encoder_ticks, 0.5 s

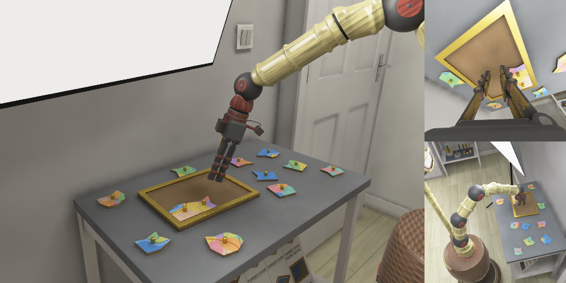R joints -10 14 26 86 17 39 -46, 682 162 80, 24 23 -94, -69 73 0, 24. Torso joints 118. Base. Camera 188 941 529, 51 -78 -35, -83 -55 1
1939,2209,2347,3023,2243,2490,1528,24,118,0,0,2048

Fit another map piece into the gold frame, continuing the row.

2016,2211,2340,3040,2028,2430,2090,24,118,0,0,2048
